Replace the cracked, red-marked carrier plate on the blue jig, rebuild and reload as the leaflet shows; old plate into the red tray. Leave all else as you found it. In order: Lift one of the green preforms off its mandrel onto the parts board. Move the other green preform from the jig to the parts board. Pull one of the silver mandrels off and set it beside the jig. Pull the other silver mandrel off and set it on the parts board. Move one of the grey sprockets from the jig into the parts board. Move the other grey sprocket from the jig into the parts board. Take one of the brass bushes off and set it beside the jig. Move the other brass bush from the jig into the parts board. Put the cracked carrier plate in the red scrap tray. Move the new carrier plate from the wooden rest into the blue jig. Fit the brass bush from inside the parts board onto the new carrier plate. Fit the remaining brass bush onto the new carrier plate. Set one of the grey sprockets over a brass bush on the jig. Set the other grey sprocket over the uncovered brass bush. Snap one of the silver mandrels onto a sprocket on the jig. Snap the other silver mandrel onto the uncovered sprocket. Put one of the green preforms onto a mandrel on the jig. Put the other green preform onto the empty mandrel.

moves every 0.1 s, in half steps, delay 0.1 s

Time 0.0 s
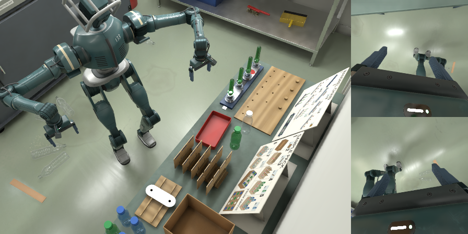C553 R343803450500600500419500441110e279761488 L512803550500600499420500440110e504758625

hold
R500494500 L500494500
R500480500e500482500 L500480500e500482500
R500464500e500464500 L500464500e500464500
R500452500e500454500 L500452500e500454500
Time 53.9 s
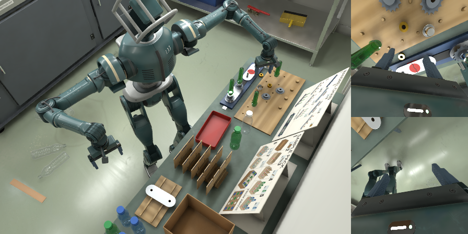C553 R405790412500600500416500445110e343748453 L601819565500600499401500487074e552747621

L466494537501564502500e466498533
L468496536500564500500e463498532
L468498536500566500500e463500532
L467498534500562500500
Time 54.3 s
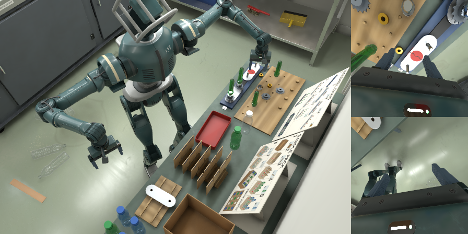C553 R405790412500600500416500445110e342748453 L594818573500600500406500533074e545747627

L470498532500556500500
L479498523500540500500
L490498511501520502500
L498500501
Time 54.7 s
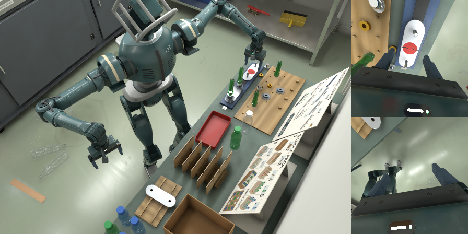C553 R404790412500600500416500445110e342748453 L590818578500600500419500559074e539746631

hold
hold
L500518500
L500534500
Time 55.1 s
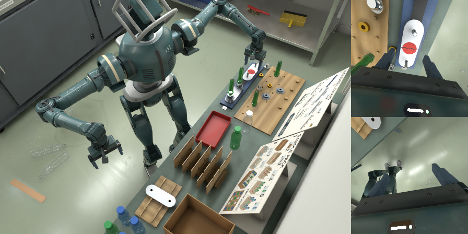C553 R404790412500600500416500445110e342748453 L590819577500600500419500559074e540746631

L500546500
L500548500
L500540500
L501530502
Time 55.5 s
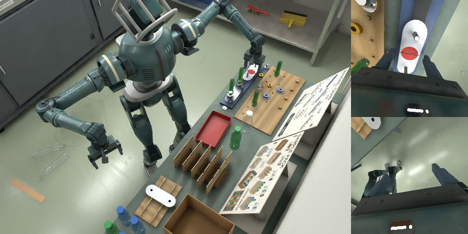C553 R405790412500600500416500445110e342748453 L590828577500600500419499559074e543746629

L500516500
hold
hold
L498500501500500500473
hold
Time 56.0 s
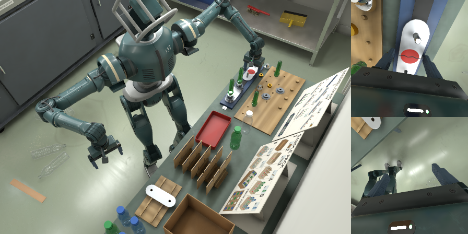C553 R404790412500600500416500445110e342748453 L590830577500600500419500559074e543746628

hold
hold
hold
hold
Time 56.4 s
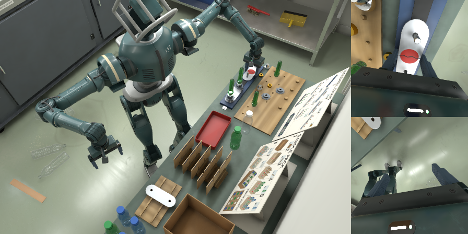C553 R405790412500600500416500445110e342748453 L590830577500600500419500559055e543746629

L500496500
L500480500e491508508
L502460499e483506510
L502448499
L500442500
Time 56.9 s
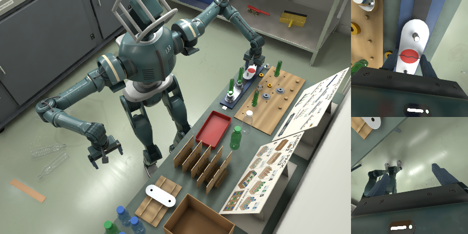C553 R405790412500600500416500445110e342748453 L590825578500600500419500559055e541746630

L500430500
L501416497
L501402497
L498394497e495504503
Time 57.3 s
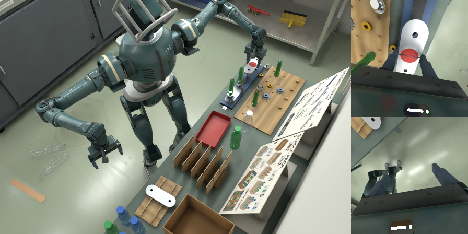C553 R405790412500600500416500445110e342748453 L590812577500600500419500559055e539745632

Re500500500 L490394483e503506498
L478402464e515506491
L464420442500498500500
L456438424
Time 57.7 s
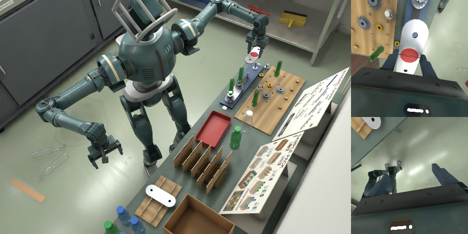C553 R405790412500600500416500445110e342748453 L587788573500600500419500559055e541746630

L448458415500498500500
L445470410498498501500
L442482406499496503500
L441488405
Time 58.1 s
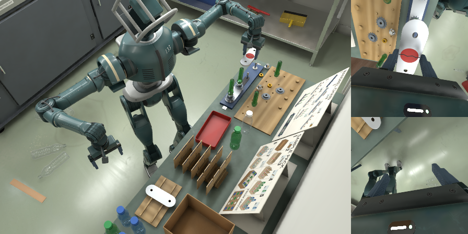C553 R405790412500600500416500445110e342748453 L576780555500600500418500557055e552745621

L441494405500498500500
L440498406
L440502406500496500500
L442504406
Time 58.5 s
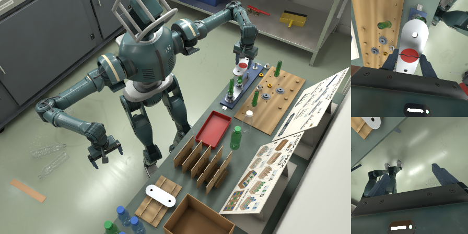C553 R405790412500600500416500445110e342748453 L563779535500600500417500556055e565745605

L442506406498496501500
Re500502500 L442510406e540500393
L442516406e531498390
L442520406500498500500e523502385
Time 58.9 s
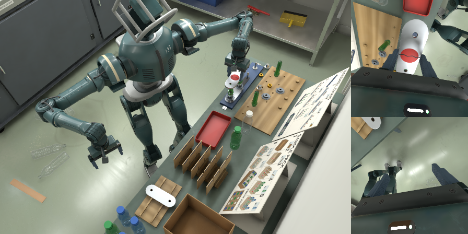C553 R405790412500600500416500445110e342748453 L552781518500600500416500554055e572746588

L442528409500496500500e515510387
L444536412e506510391
L447548418498498501500
L452558422498498501500
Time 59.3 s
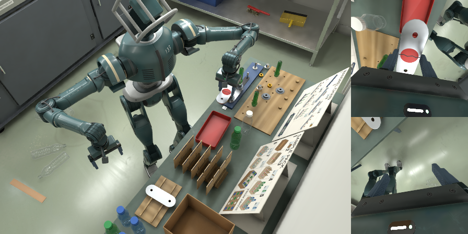C553 R405790412500600500416500445110e343748453 L539787497500600501415500552055e574748559

L457570430
L462582439500498500500
L472592454
L481596469
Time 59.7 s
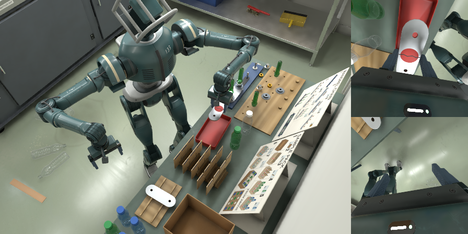C553 R405790412500600500416500445110e343748453 L530801484500600501414499551055e572753546

L491584485
L497566495
L502536499
L500512500
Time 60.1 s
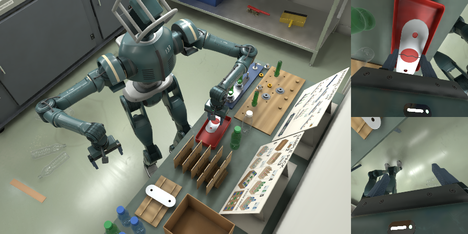C553 R405790412500600500416500445110e343748453 L528818480500600501414499551055e570762542

hold
hold
hold
L498514497e500498496
L494530494
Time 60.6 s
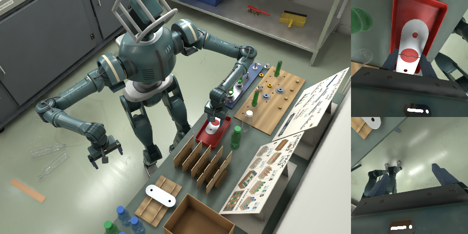C553 R405790412500600500416500445110e343748453 L527820480500600500414499551055e569763542

L494546494
L497552499
L500548500
L500536500
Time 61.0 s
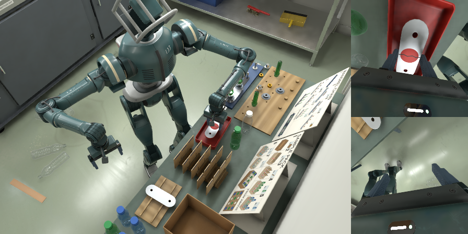C553 R404790412500600500416500445110e343748453 L527828479500600501414499551055e568766541

L500526500
L500518500499500498500
hold
hold
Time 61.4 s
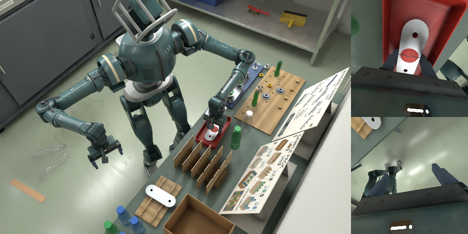C553 R404790412500600500416500445110e343748453 L527833478500600500414500551055e568768541

L499510503500500500510
hold
L501510502
hold
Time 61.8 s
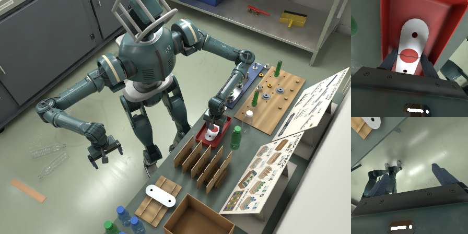C553 R404790412500600500416500445110e343748453 L527834479500600500414500551065e567769541

L500500500
L500480500
L500454500
L502424499
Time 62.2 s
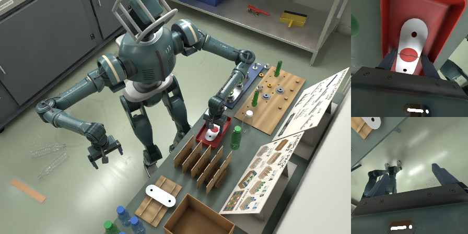C553 R405790412500600500416500445110e343748453 L527832479500600500414500551065e568768541

L502404499
L500394500
L499394498e506450494
L500396500e505444492
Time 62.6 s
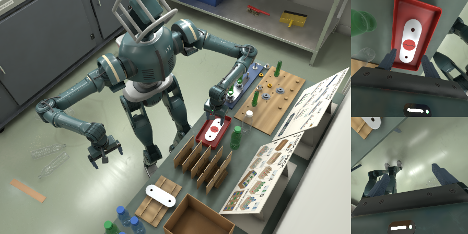C553 R405790412500600500416500445110e343748453 L527809479500600500414500551065e570758541

L500400500
L500422500
L499442498
L500472500
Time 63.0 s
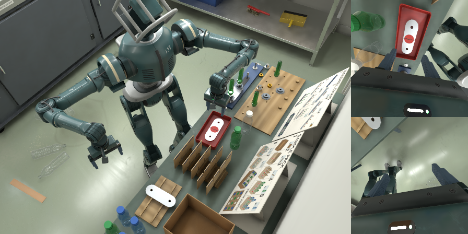C553 R404790412500600500416500445110e342748453 L527792479500600500414500551065e570750539

hold
hold
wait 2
L500500500 B500499500
B501495500
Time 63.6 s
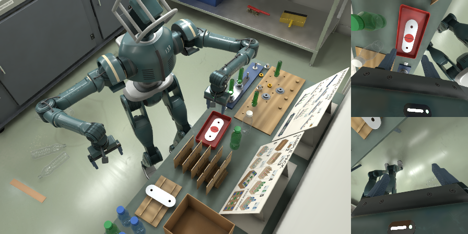C553 R405790412500600500416500445110e343748453 L527791479500600500414500551065e570749539

B503490500
B506485500
B508480500
B509476501
